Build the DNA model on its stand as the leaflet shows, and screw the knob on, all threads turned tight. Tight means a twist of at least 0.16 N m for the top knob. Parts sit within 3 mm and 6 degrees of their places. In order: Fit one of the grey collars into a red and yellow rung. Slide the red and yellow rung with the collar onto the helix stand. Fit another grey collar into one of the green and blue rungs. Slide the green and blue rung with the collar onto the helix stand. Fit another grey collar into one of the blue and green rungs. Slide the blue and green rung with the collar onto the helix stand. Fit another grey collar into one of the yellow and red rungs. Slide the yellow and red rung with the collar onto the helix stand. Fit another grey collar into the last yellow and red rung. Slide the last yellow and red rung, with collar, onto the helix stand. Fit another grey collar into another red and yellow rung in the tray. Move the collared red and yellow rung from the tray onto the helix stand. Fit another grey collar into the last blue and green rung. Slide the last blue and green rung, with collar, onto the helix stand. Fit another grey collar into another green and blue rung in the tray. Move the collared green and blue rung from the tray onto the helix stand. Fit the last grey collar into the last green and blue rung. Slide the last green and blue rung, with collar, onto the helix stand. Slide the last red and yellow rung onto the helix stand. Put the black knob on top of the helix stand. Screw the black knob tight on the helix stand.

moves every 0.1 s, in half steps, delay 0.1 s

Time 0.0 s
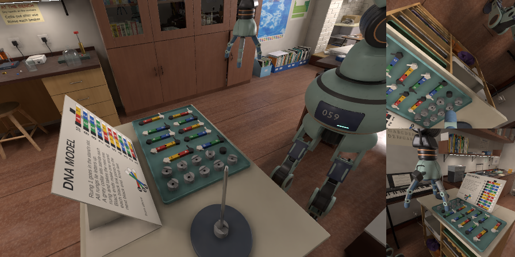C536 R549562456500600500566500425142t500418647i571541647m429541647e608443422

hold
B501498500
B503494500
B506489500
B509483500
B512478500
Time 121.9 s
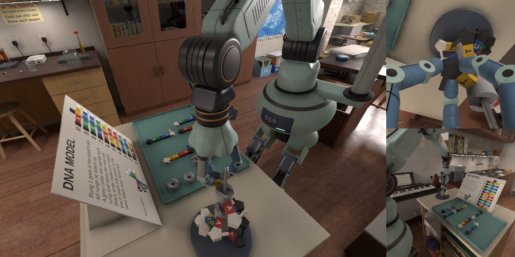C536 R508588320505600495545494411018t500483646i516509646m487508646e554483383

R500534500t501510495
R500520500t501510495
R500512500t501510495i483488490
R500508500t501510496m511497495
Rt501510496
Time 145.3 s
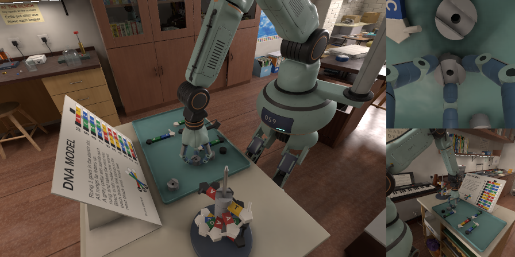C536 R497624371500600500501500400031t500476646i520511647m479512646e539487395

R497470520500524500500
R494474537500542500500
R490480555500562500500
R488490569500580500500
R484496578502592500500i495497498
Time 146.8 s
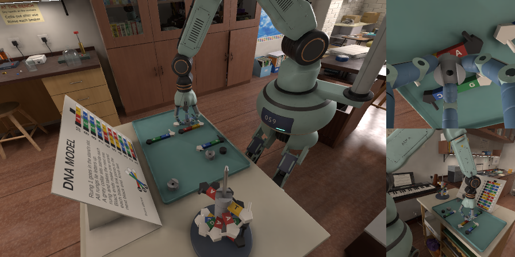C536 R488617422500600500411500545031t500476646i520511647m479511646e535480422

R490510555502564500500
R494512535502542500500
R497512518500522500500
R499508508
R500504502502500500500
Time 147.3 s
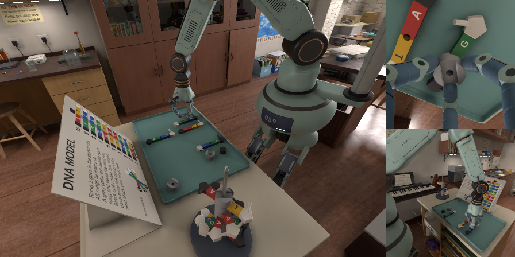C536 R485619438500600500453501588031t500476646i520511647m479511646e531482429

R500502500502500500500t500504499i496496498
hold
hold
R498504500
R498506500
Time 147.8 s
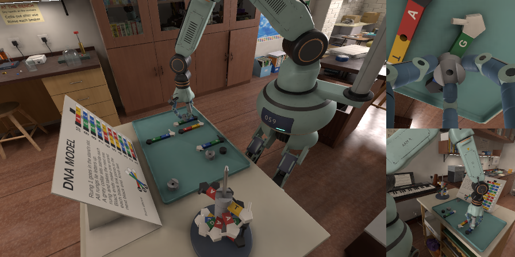C536 R485620438500600500454500589031t500475646i520511647m479511646e531483429

R498510500i496497498m504498498
R498510500t500503499m503498499
R500508500
R500506500
Ri497497499
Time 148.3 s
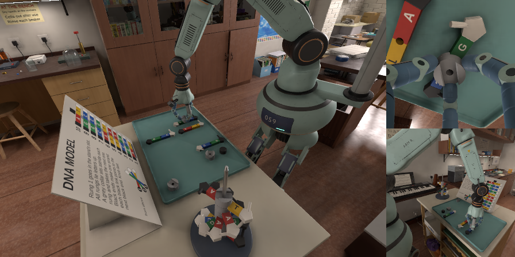C536 R485622438500600500454500589031t500475646i520511647m479511646e529484429

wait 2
Rt500502499i498499499m502499499
Rt500499500i499500500m500499500
Rt500498500i502501500m498501500
Rt500498500
hold
Ri502501500m499501500
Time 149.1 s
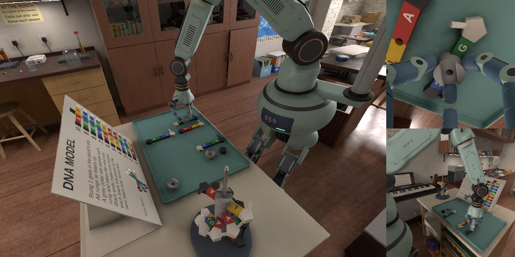C536 R485623438500600500454500589036t500473646i522512647m477512646e529485429

R500498500m499501500
R500490500i502501500m499501500
R498482500500502500500i501501500
R498474498500510500500
R493474495500528500500m500501500
R487482492502550500500
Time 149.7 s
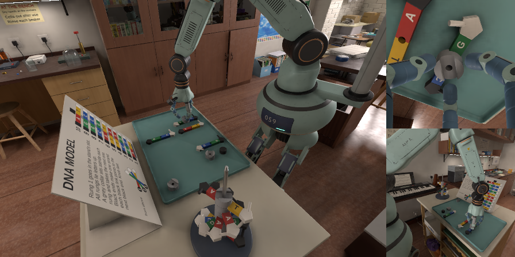C536 R485619438500600500457500590038t500473646i524513647m476513646e531482429

R482492489502568500500
R478496486502580500500
R476498486502586498500
R474500485502590498500
R476502486502584498500
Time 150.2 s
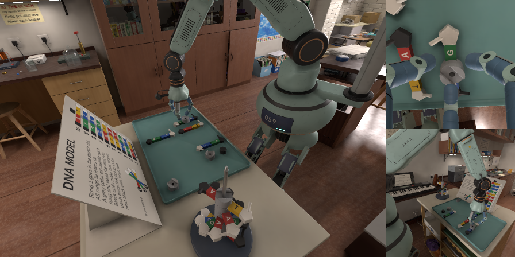C536 R480616435501600502512498599038t500473646i524513647m476514646e531483427

R478506488502574498500
R483508491502556500500
R489510494500530500500
R494506497500514500500
hold
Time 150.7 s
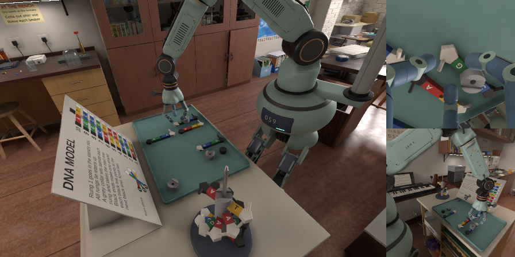C536 R475618432504600502570496571038t500473646i524513647m476514646e528487426

hold
R500508500
R498516500
R498524500500502500500
R498530500
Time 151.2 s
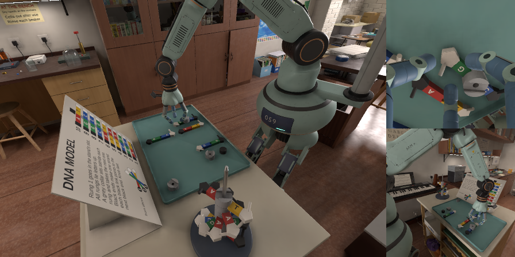C536 R474620432504600502573496568038t500473646i524513647m476514646e526489426

R500528500
R500520500
R500508500
R500502500
hold
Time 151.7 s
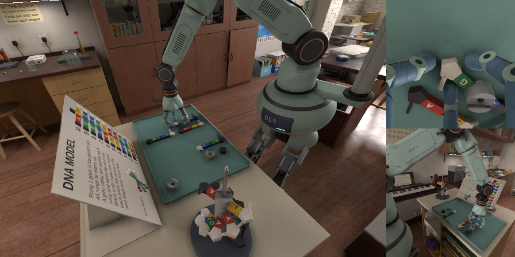C536 R474626432504600502573496568038t500473646i524513647m476514646e524492426

hold
Rt500504500i495498500m504498500
hold
Rt500504500i495497499m504497500
Rt500504500i495497499m504497500
Rt500504500i495497500m504497500
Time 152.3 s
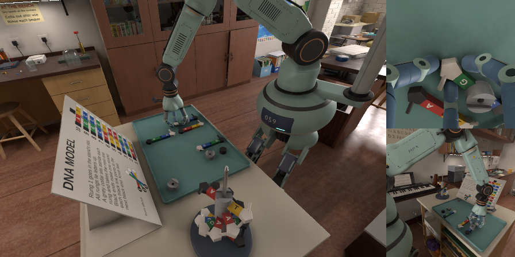C536 R474626432504600502573496568030t500477646i520512647m480512647e524492426

Rt500504500m504498500
Rt500504500i496498500m504498500
Rt500499500i500500499m505498500
Rt500504498i494496497m506497497
Rt500509496i487493493m511494493
Rm510494494
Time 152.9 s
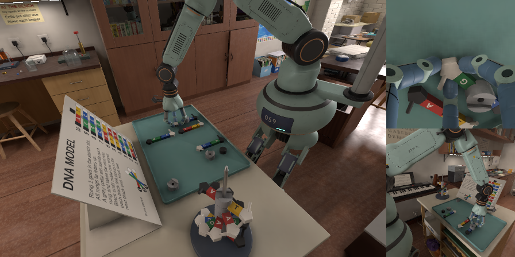C536 R474626432504600502573496568021t500480646i516509647m485508647e524492426

Ri487493494m509496495
R500496500
R500490500i488492494
R500484500
R500476500
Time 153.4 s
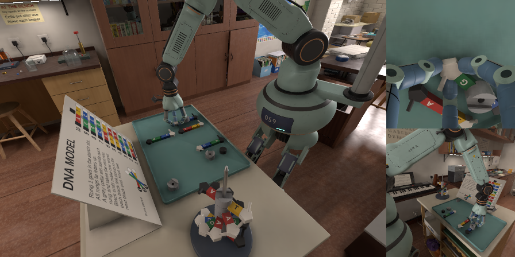C536 R474625432504600502573496568019t500482646i515509646m485508646e524492426

R500474500i487491493m510496495
R500480500t500508496m511496495
R500488500
Rt500509496i486491492
hold
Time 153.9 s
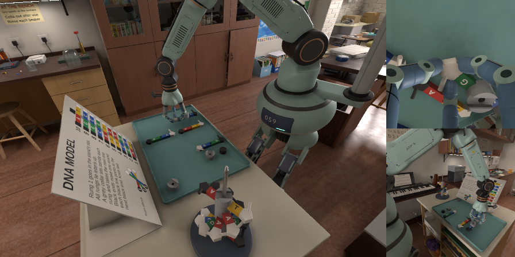C536 R474620432504600502573496568019t500482645i516509646m485508646e527488426

R500500500m512495494
Ri485490491
R503496494500498500500t500509496
R506492487500492500500t500510496m513495494
R511486473500484500500i484489491
R518478456500474500500
R525468437500464500500i484489490m514495493
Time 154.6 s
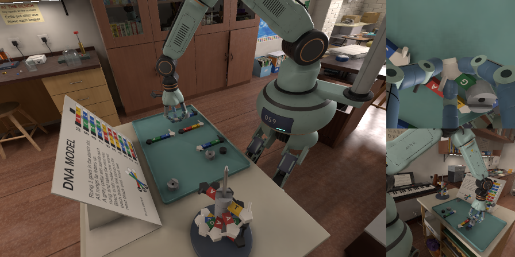C536 R475618429503600502569496572018t500482646i516509646m486508646e528487424

R534460421500452500500t500511495i483489490
R538456411502448500500
R539452405502444498500
R539452403500444498500
R539452405500444500500
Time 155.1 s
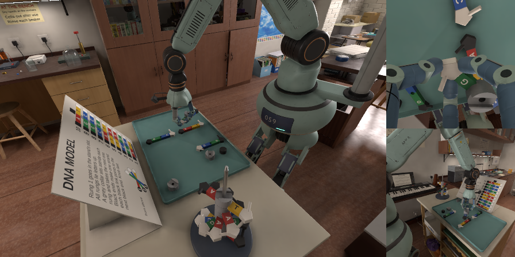C536 R484607407501600505531495595018t500482646i516509646m486508646e540477414

R541452406500444500500
R541452406500444498500
R539450403500442500500
R539452405498444500500
R539450403498444500500
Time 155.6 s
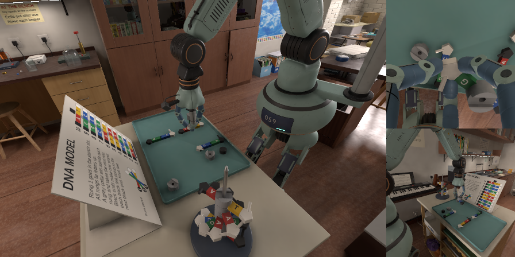C536 R495593381498600505478494597018t500482646i516509646m486508646e553470406

R538452407500444500500
R539450405500444500500
R539452405500444500500
R538452407500444500500
R538452407498444498500
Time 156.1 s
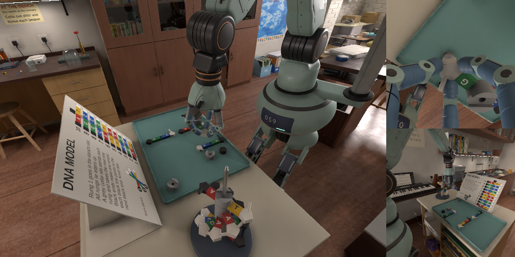C536 R505581357495600504434494575018t500482646i516509646m486508646e562467401

R539450403498444498500
R537452405498444500500
R539452405498444502500
R539452405498444500500
R535458415500448500500t501511495m513496494
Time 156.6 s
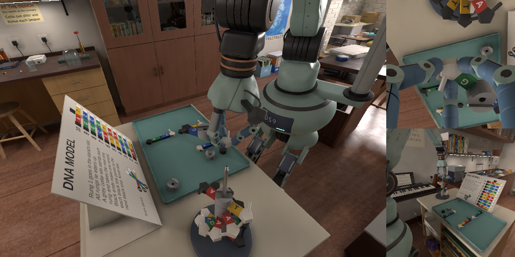C536 R517566327493600500403494525018t500482646i516509646m486508646e567469394

R530468422500454500500
R525478437498464500500
R518488456498474500500
R511494473498484500500
R504502487498492500500
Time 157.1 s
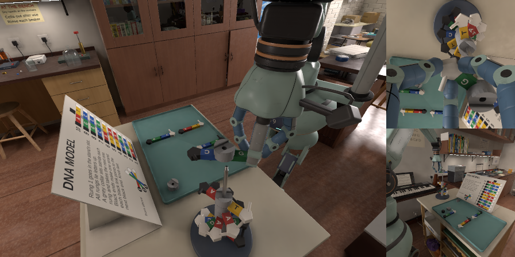C536 R524558308494600497401494486018t500482646i516509646m486508646e568473385

R501504496
hold
hold
hold
R500504502500504500500
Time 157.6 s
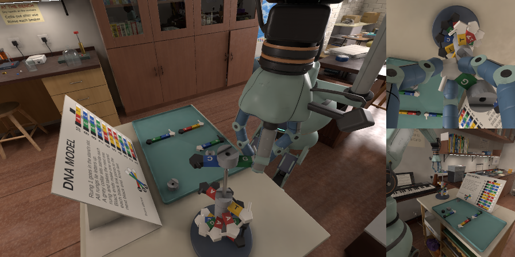C536 R525559306494600496402494482018t500482646i516509646m486508646e568474384

R500508502500506500500
R500510502
R500510500
R500510500t501511495m512496495
R500512500
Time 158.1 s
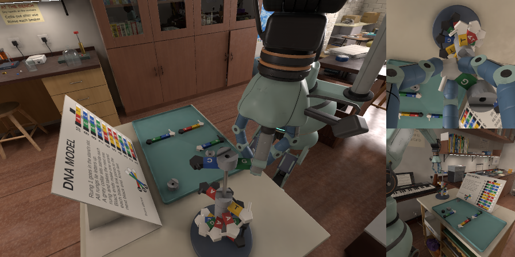C536 R525561307494600496401494485018t500482646i516509646m486508646e568474384

R500512502
R502512502
R502508498
R501504494
R498502500
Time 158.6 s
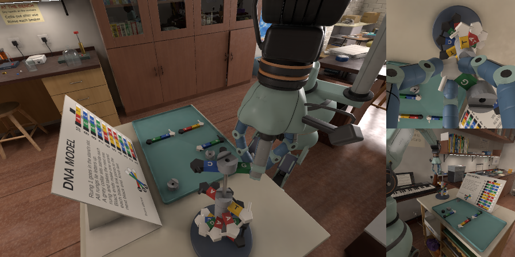C536 R525564307494600496401494485018t500482646i516509646m486508646e567475384

R499502504t501510495m512496494
R498500502
R499500496
R498502500
R499502504
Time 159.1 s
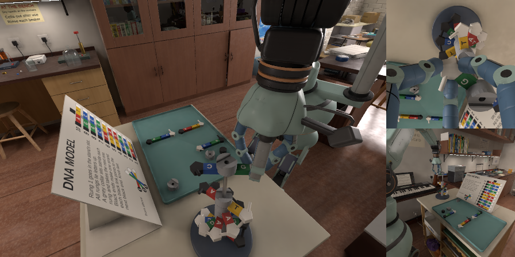C536 R525564307494600496401494485018t500482645i516509646m486508646e567475383

Rt501510495
R500502500t501511495
R500502498t501510495
Rt501510496m511496495
Rt501510496
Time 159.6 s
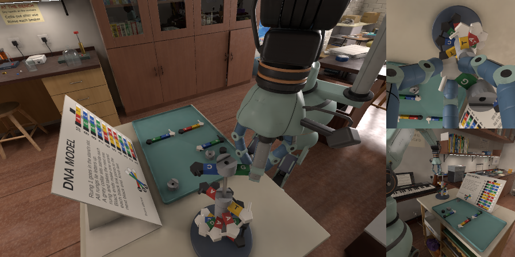C536 R525565307494600496401494485018t500482645i516509646m486508646e567475383

Rt501510495
Rt501510495
R500504500t501510495
R500510500t501510495
R500520500t501510495
